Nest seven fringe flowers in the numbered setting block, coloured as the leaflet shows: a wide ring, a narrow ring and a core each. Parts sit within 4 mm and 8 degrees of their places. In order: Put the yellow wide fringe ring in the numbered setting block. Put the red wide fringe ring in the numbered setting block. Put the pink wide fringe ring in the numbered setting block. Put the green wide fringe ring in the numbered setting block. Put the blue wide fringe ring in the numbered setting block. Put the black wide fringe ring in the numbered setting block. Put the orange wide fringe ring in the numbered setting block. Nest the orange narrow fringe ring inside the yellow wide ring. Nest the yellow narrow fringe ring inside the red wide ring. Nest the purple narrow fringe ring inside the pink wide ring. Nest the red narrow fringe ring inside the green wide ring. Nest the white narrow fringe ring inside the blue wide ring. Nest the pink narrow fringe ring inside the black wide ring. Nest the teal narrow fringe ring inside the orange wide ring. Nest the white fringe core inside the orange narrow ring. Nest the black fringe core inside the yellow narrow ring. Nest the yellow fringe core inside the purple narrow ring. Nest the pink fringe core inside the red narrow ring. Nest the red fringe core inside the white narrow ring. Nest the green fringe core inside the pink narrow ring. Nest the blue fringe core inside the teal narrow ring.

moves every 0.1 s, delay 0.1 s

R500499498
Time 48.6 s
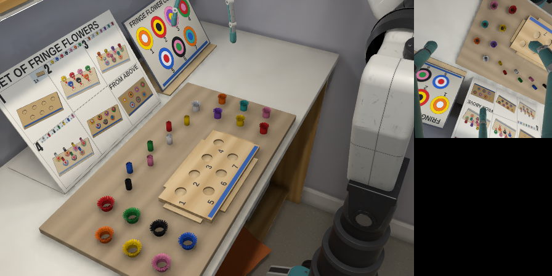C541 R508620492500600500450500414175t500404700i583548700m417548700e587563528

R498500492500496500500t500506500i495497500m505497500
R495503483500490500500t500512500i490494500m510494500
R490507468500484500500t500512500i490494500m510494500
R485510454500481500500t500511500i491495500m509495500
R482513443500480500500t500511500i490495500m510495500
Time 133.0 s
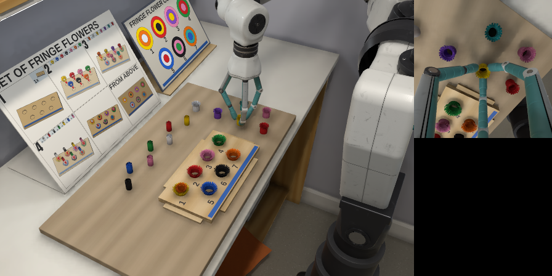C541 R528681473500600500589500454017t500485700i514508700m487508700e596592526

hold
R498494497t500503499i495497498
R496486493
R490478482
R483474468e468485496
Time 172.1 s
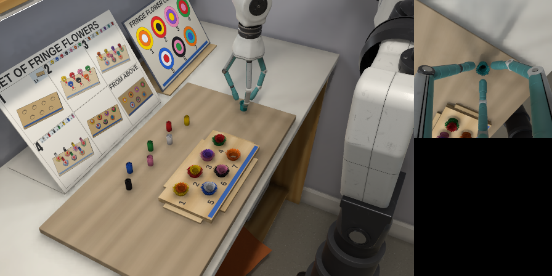C541 R531678490500600500589500453033t500477699i520512700m480511700e611592526

R500507499
hold
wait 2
R500499498
hold
Rt500505500i495497500m505497500
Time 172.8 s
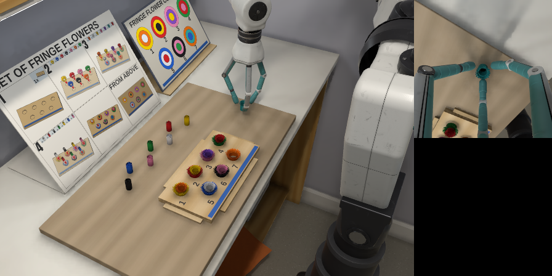C541 R531681490500600500589500453033t500477699i520512700m480511700e611592526

hold
Rt500505500i495497500m505497500
Rt500505500i495497500m505497500
Rt500505500i495497500m505497500
Rt500505500i495497500m506497499
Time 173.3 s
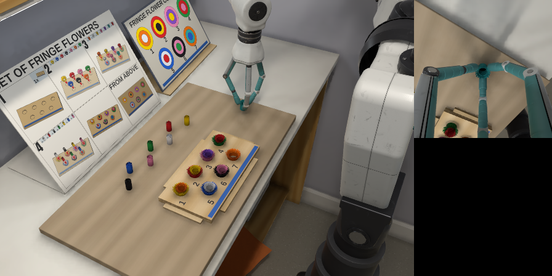C541 R531681490500600500589500453018t500484700i514508700m487507700e611592526

Rt500503499i495497498m506497498
Rt500503498i494497497m507496497
R500494497
R499487493m506497498
R497479482
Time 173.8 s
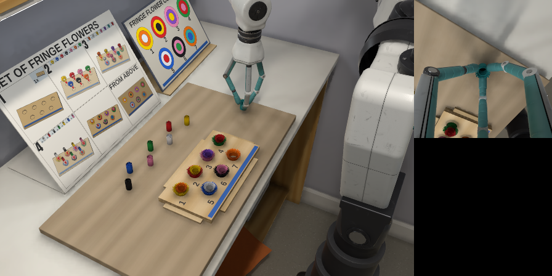C541 R531680490500600500589500453016t500485699i513507700m488507700e611592526

R494475468
R491475455
R489478445
R489483440e452486497
R489488437e446486494
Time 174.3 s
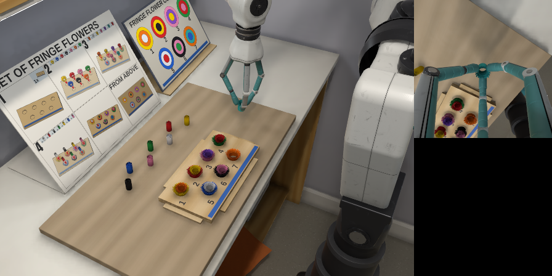C541 R528672475500600500589501454016t500485699i513507699m488507700e602588526

R488491435e443486492
R488495435
R488498436
R489502438
R490505446
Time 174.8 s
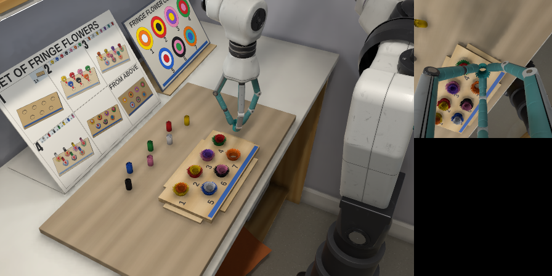C541 R523669450500600501589501453016t500485699i513507699m488507700e576583521

R493508458
R496508472499500500500
R498506485
hold
hold
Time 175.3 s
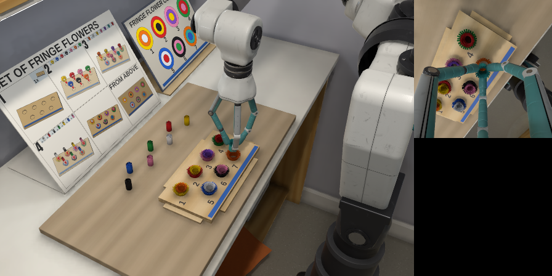C541 R521672436500600500589500453016t500485699i513507699m488507700e559584514

hold
hold
R501503498e502499501
R501508498
R501510498
R500510498
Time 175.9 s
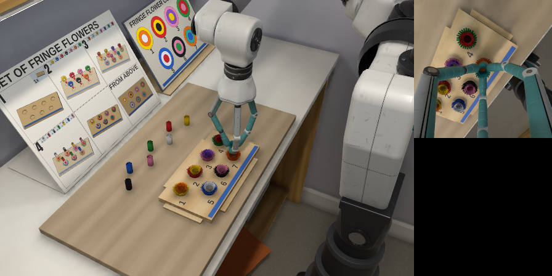C541 R521674436500600500589500454016t500485699i513507699m488507700e558584514

R500509499
R500507499
hold
hold
hold
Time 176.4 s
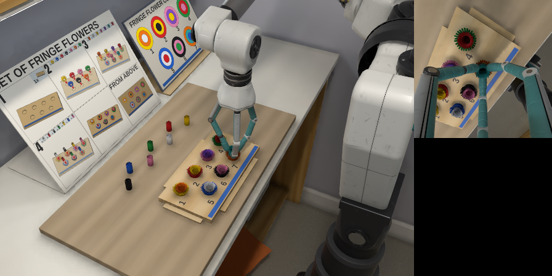C541 R521677436500600500589500454016t500485699i513507699m488507700e558586514

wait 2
Rt500502500i496498499m504498498
Rt500501500i499499500m501499500
Rt500499500i501500500m499500500
Ri501501500m499501500
Rt500498500i502501500m499501500
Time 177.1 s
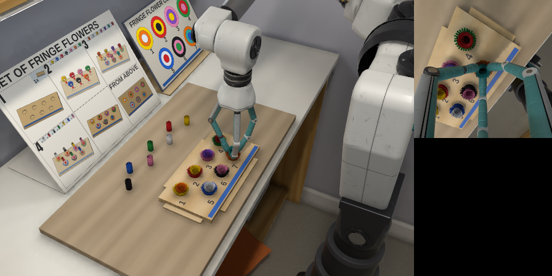C541 R521677436500600500589500454018t500484699i514507700m487507700e558586514

Rt500497500i502502500m498501500
Rt500494500i505503500m494503500
Ri505503500m493504500
Rt500497500m496503499
hold
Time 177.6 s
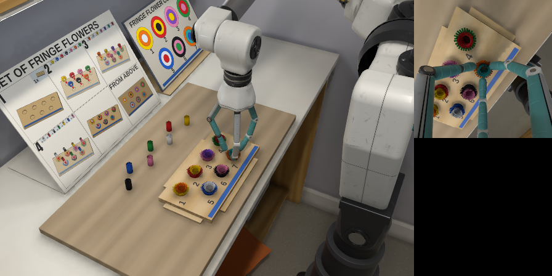C541 R521677436500600500589500454031t500478699i519511700m481510700e558586514

R500498499
R498491500
R493483502
R480478508
R465478514
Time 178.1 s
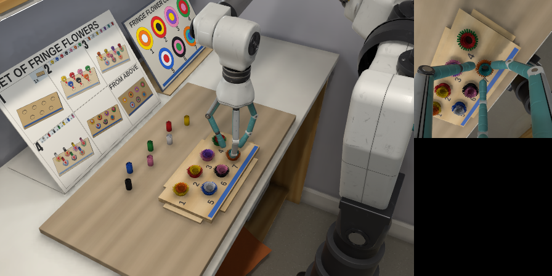C541 R520674437500600500589500454033t500477699i521511700m480512699e558585514

R452483519
R445490521e491499495
R442496522e487501493
R442500523e485503492
R444505523e483507491
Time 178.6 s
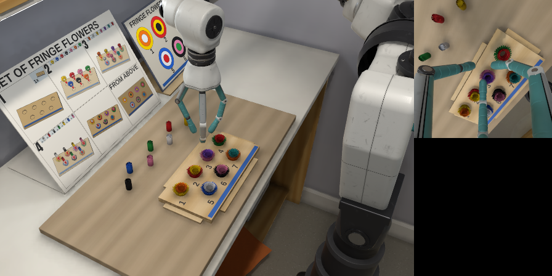C541 R500670445501600499589499454033t500477699i521511700m480512699e555583513

R448510521e482509490
R458513516
R470514511
R484511506
hold
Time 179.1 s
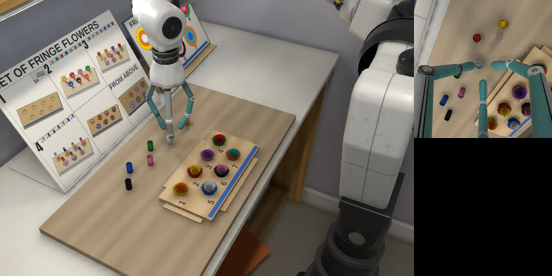C541 R482674452501600499589499454033t500477699i521511700m480512699e548586508

hold
hold
hold
R500504497t500502500i496498499m502499500
R500508497t500504500m504498500
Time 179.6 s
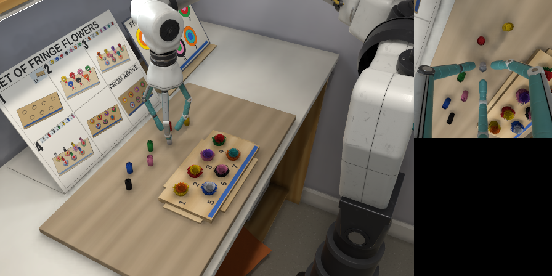C541 R480675453500600500589500454033t500477699i520511700m480512699e548587508

R500511497t500504500i496498500m504498500
R500510498t500503499i495497499m505497499
Rt500501500i499500500m501499500
hold
hold
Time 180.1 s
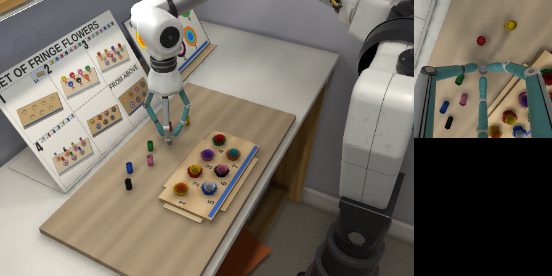C541 R480679452500600500589500454022t500482699i515508699m485509699e547589508

hold
Rt500504500i497498500m504498500
hold
Rt500504500i496498500m504498500
Rt500504500i496498500m504498500
Rt500504500m503498500
Rt500499500i501500500m499500500
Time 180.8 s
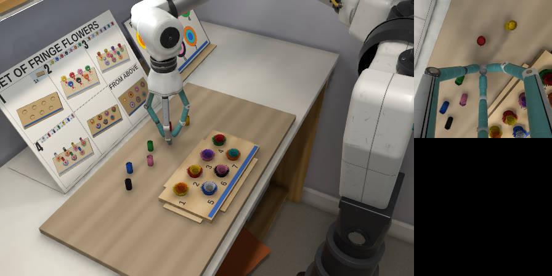C541 R480679452500600500589500454013t500487699i511507699m489506699e547589508

Rt500503499i495497498m505497498
hold
R501495497
R501486493
R503477482
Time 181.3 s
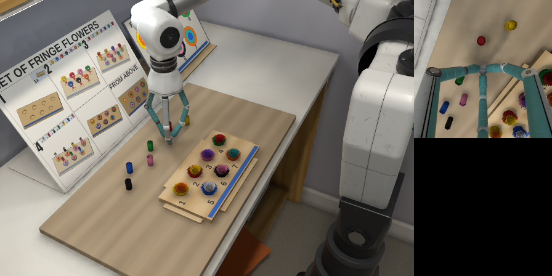C541 R480679452500600500589500454011t500488699i511506699m490506699e547589508

R507472468
R510473453
R512477444
R513482438
R514487436
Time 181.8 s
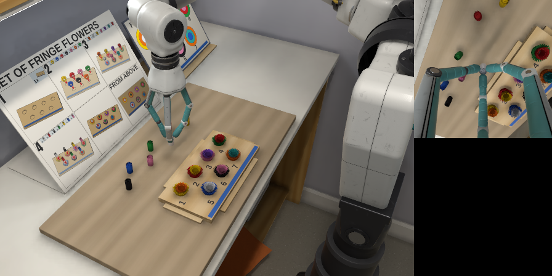C541 R483670439500600500589500454011t500488699i511506699m490506699e542584504

R514493435
R514497436e470494468
R512502443
R510507456
R507508471
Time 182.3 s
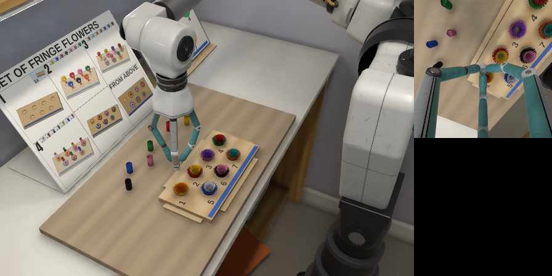C541 R488667414500600500589500454011t500488699i511506699m490506699e530581491

R504506485
hold
hold
hold
hold
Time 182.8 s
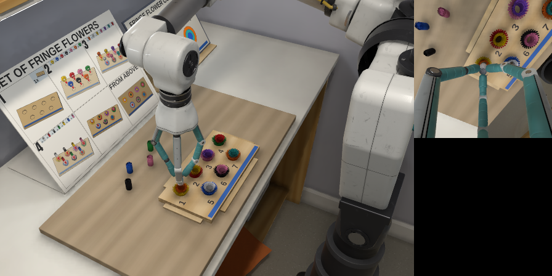C541 R490669407500600500589500454011t500488699i511506699m490506699e527581487

R500505498
R500511498
R500515498
R500515498
R500512498
R500509499
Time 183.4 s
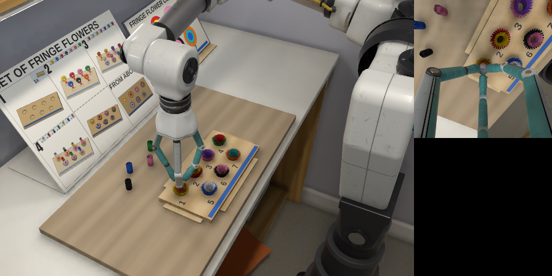C541 R490673407500600500589500453011t500488699i511506699m490506699e526584486

hold
R501502499
hold
hold
hold
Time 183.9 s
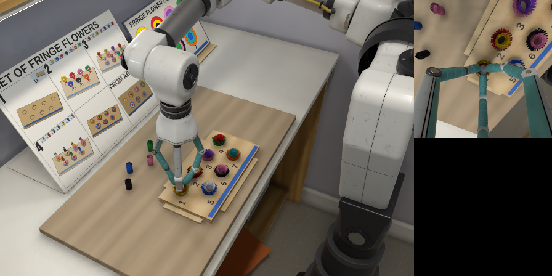C541 R490676407500600500589500454011t500488699i511506699m490506699e526585486

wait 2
R500499498t500502499i498498499m502499499
Rt500499500i500500501m500500501
Ri501501500m499500500
Rt500498500i501501500m499501500
Rt500498500i502501499m498501499
Rt500497500i503501500m497502500
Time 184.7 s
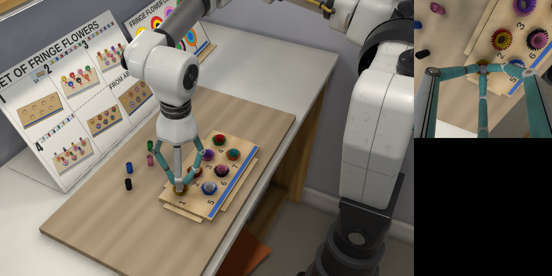C541 R490676407500600500589500454014t500486699i512507699m489506699e526585486

Rt500497500i503502500m496502500
hold
Rm498501500
Rt500499500
R499495499
R496488500
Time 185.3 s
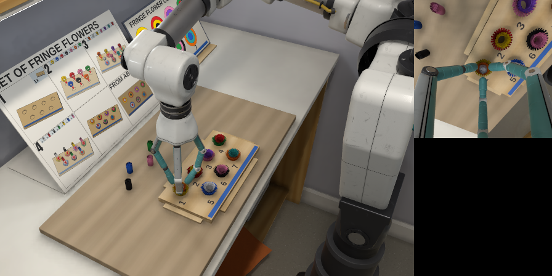C541 R490676407500600500589500454023t500482699i515509699m484509699e526585486

R486484503
R472483505
R458488507
R448494508
R445500508
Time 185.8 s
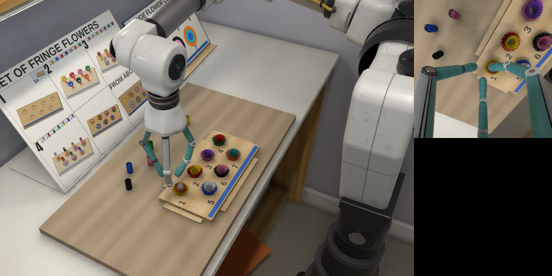C541 R482671409500600500589500454024t500481699i515509699m484509699e525584485

R446505508
R453509507
R465512505
R478511503
hold
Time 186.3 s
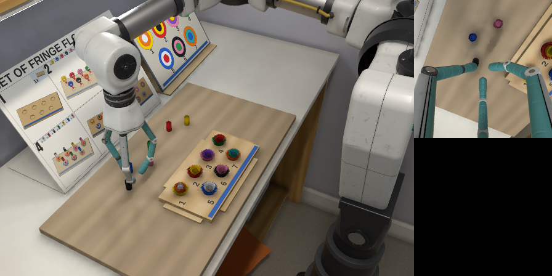C541 R462673412501600500589499454024t500481699i515509699m484509699e520588478

R496503500
hold
hold
R500499499
R500500499
R500504499
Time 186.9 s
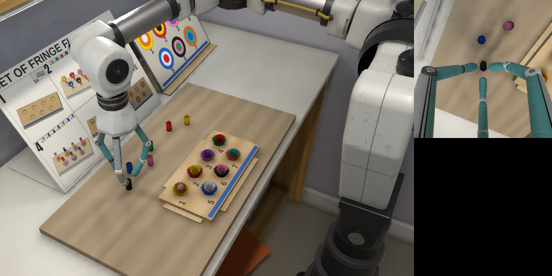C541 R459675412500600500589500454024t500481699i515509699m484509699e519589477

R501508499
R501511499
R500510499
R500506499
hold
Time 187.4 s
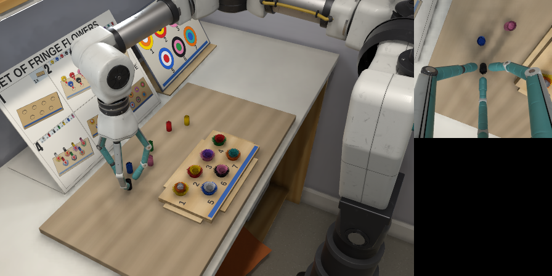C541 R459679412500600500589500454024t500481699i515509699m484509699e519591477

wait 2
Rt500502500i498498500m502499500
Rt500505500i496497500m504498500
hold
Rt500505500i496498500m504498500
Rt500505500i496498500m504498500
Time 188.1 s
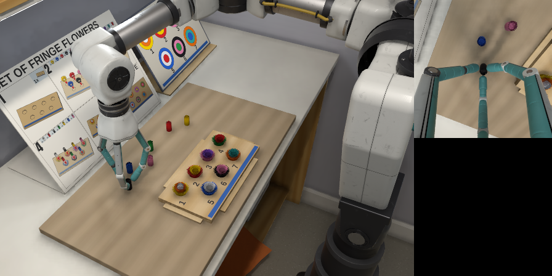C541 R459679412500600500589500454015t500486699i512507699m488507699e519591477

Rt500505500i496498500m504498500
Rt500502499i496497498m504497498
Rt500503498i495496497m505496497
R501498499
R505490500i495498498m504498498
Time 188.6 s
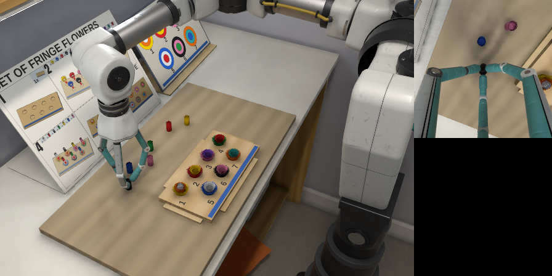C541 R459679412500600500589500454011t500488699i510506699m489506699e519591477

R512480501m504498499
R527472504
R543469508
R557473511e527478534
R564479514
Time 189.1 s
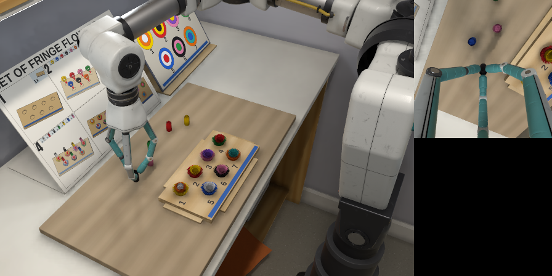C541 R466672414499600500589500454011t500488699i510506699m489506699e522586482

R567488514
R566495514
R555502511
R542507508
R525507504
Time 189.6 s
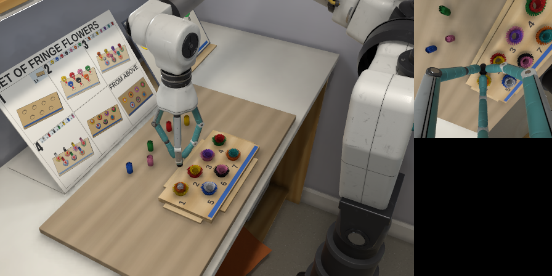C541 R491667420499600500589501454011t500488699i510506699m489506699e535581497

R512505501
R504502499
hold
hold
hold
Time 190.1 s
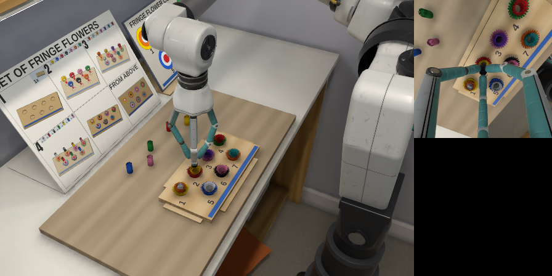C541 R497669422500600500589500454011t500488699i510506699m489506699e538582499

R500505498
R500510498
R500514498
R500514499
R501512499
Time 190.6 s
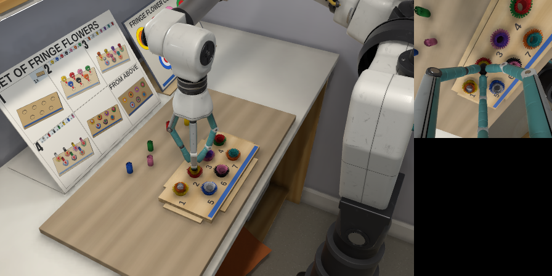C541 R497673421500600500589500454011t500488699i510506699m489506699e537583499

R501509499
Ri496497499m505497498
hold
hold
hold
